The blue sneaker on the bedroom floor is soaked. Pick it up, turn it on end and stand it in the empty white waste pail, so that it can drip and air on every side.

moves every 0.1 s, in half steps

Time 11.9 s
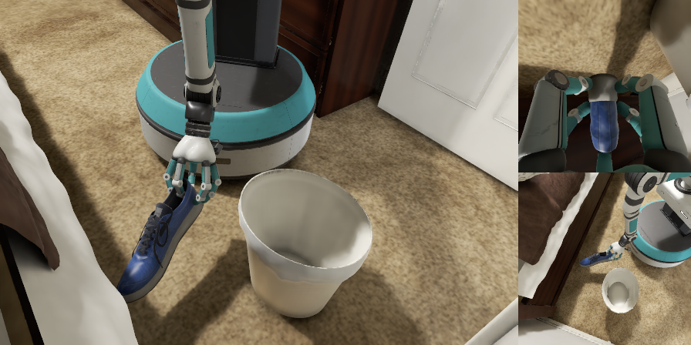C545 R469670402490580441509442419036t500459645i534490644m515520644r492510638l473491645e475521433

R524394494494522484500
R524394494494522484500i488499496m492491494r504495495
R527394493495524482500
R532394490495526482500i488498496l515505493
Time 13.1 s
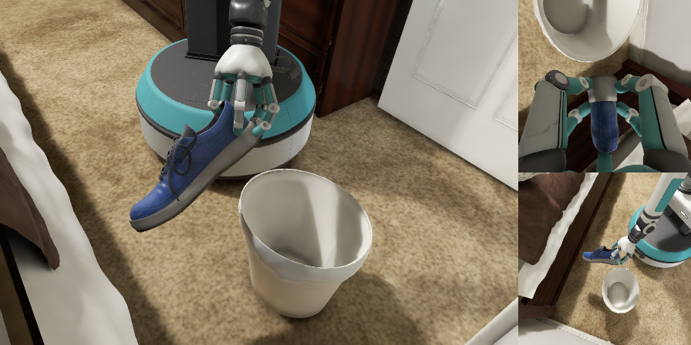C545 R499609391496581441436453439036t500460645i534490644m515520644r493510638l473491644e492467468

R556428478495524472500m492493495
R556430478495522472500r505493494
R553432482497522472500
R551432481497520472500
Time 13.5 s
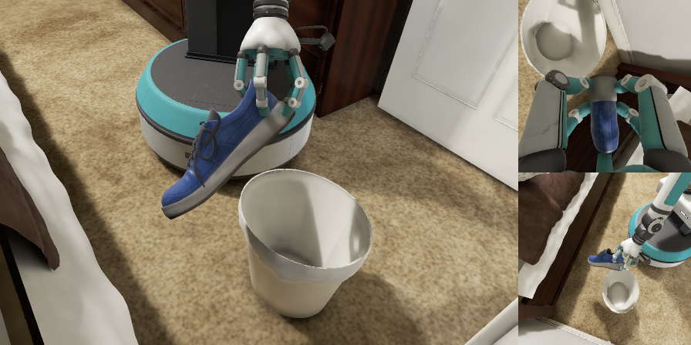C545 R511595387503580440418468453036t500460645i534490645m514521644r493510638l473491644e494461479

R551434481496520470500i489497496r506493493
R549436482496520470500
R549438482498520470500t499509497
R549440482500518471500l515506492
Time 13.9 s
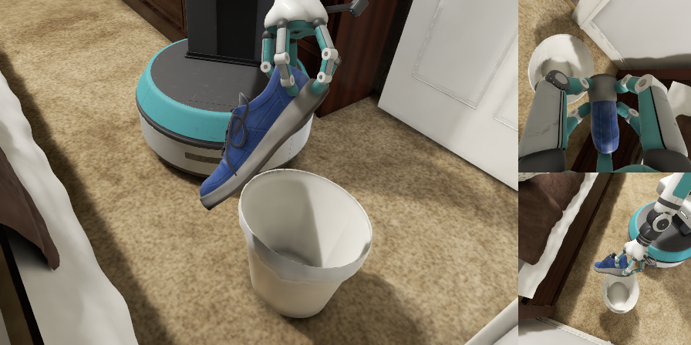C545 R523581382513577438406489467035t500460644i533490645m514521644r493510638l473492644e494457486

R547446482500518469500
R545452481500520469500t499508497l515506493
R541460478502520469500t499508497m492493495
R540468476504518470500r505492493
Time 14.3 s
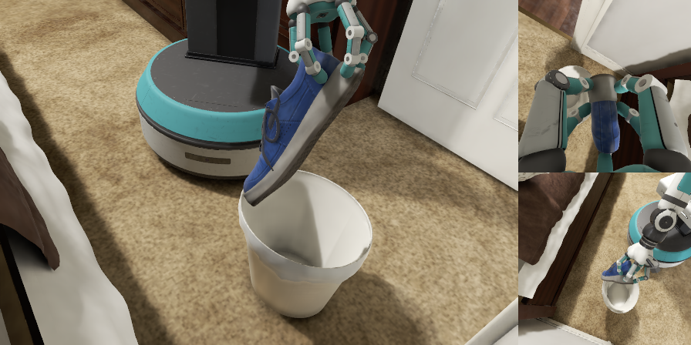C545 R533572378522574437403513482035t500460644i533490644m515521644r494510637l473492644e494456488

R537480473506520473500i490496497
R535490470506520473500
R534502468508520471500
R532510467510520472500
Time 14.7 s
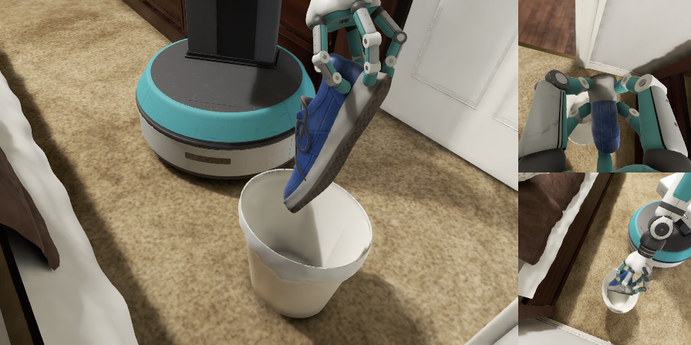C545 R541572371528573438406535499035t500460644i533490645m515521644r494510637l473492644e496459483

R526516468509518474500m492494496r505492493
R521516469506516477500i490497497
R516514473505514481500
R512510480504510485500t499508497r506491492
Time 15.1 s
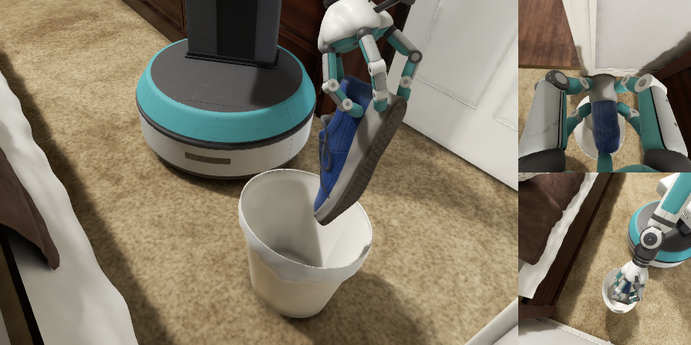C545 R546577364533572439414549512035t500460644i533490645m515521644r494510637l473492644e499464475

R505504489502506492500
hold
hold
R499496504t499508498m491495496
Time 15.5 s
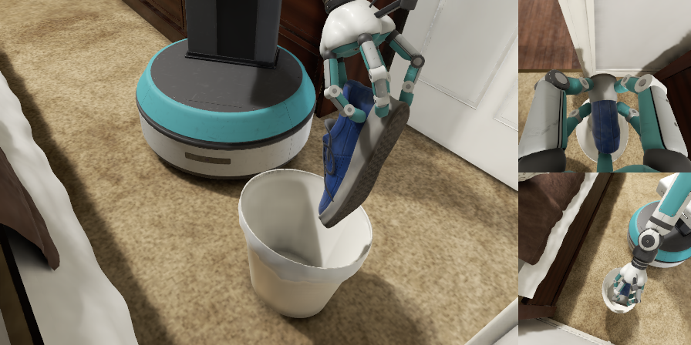C545 R546577363533572439415551514035t500460644i533490645m515521644r494510637l474492644e499465474

Rt499508498i491497497
Rt499508498
hold
Rt499508497r505491491
Rt499508497
Rt499508497
R497496503t499508497i491498497
Rt499508497
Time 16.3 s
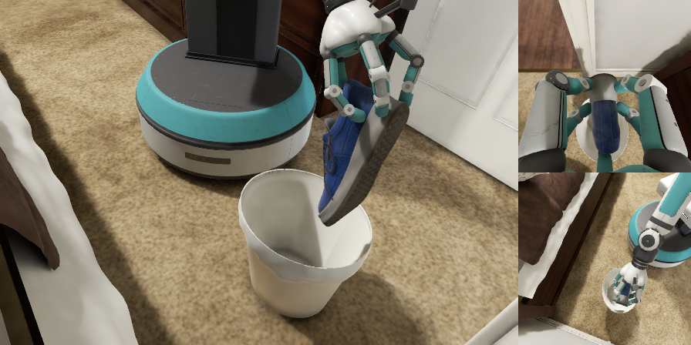C545 R546577363533572439415551514035t500461644i533490645m515521644r494509637l474493644e499465474

hold
R499496502t499508498
R499504502500502500500t499507498
R500520500503508503500t499507497m491496496r506490491
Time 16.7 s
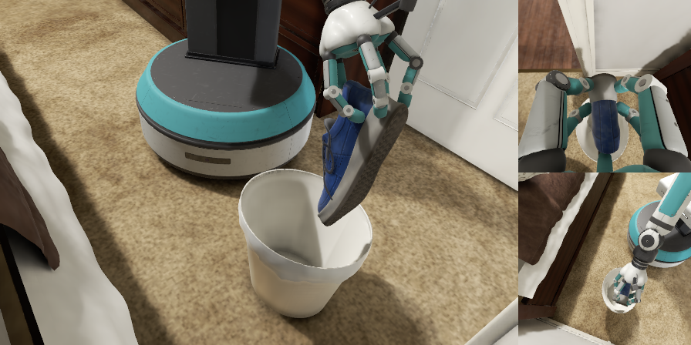C545 R546579363532572439415550515034t500461644i534490645m515521644r494509637l474493644e500465473

R500544500507508504500t499507497l514505494
R501568498512500503500t499507497
R499586496512492501500t499507498
R498594493512488501500t499507498
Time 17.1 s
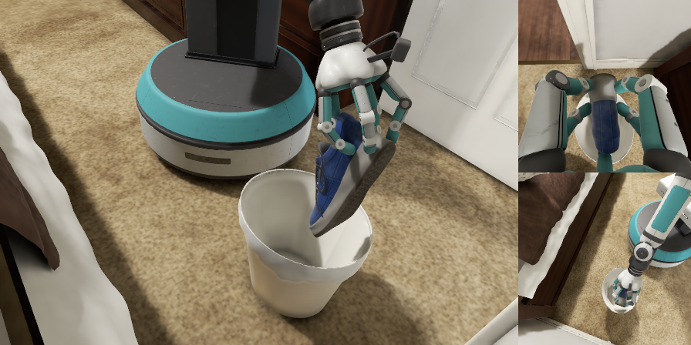C545 R546596362531578445414547518034t500461644i534490645m515521644r494509637l474492644e503472465

R500596494510484501500t499507498
R499598496509482498500t499507498
R497598497505484497500t499507498
R498598499501486496500t499507498
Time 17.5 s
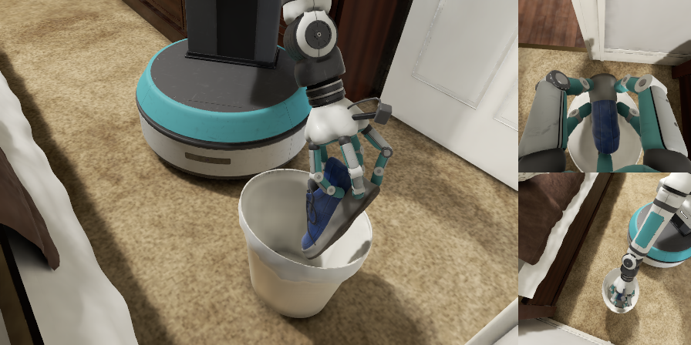C545 R546618361538580454412547510034t500461644i534490645m515521644r494509637l474493644e504485452

R498596501499490496500t499507498
R498596501499494498500t499507498
R498588501501496498500t499507498m490496497
R497578503t499507498i491499497
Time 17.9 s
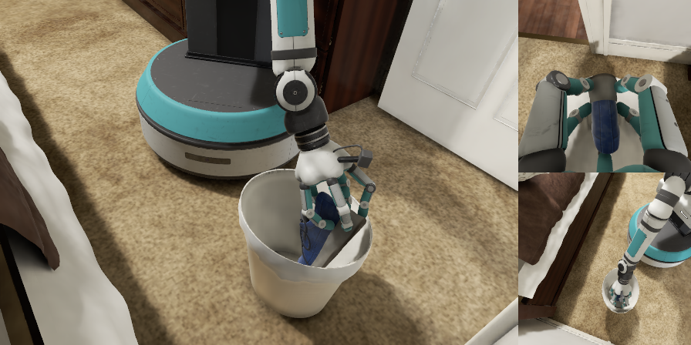C545 R546639361541580456413549506034t500462644i534490645m515521644r494509637l474493644e505501442

R497564503498500499500t499507497
R499552502t499507497m490496496
R499542502t499507498
R499536502t499506498
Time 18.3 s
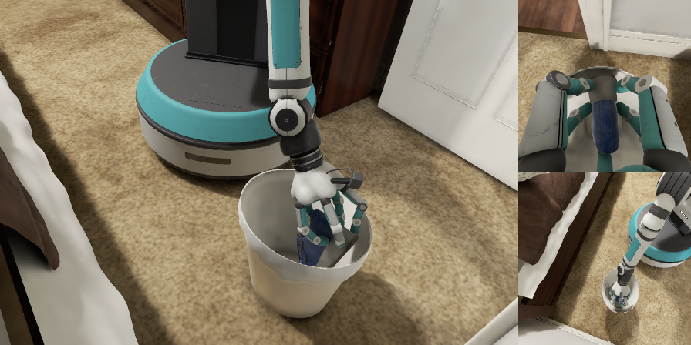C545 R546651362541579456413549506034t500462644i534490645m514521644r494509637l474493644e506512438

R499528502t499506498
R500522500498502499500
R499516502
R499510502500502500500
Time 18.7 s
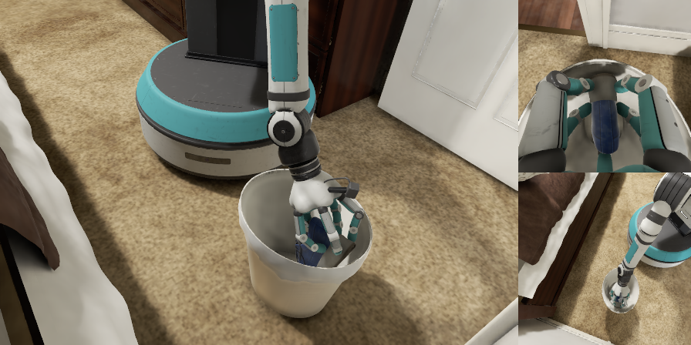C545 R546657362541579455413549506034t500462644i534490645m514521644r494509637l474492644e507517437

R499504502t499506498
Rt499506498
Rt499506498
Rt499506498l513506495
Rt499506498
R499496502500500500500t499506498
Rt499506498
Rt499506498l513507494
Rt499506498i490499496
Rt499505498
Rt499505498
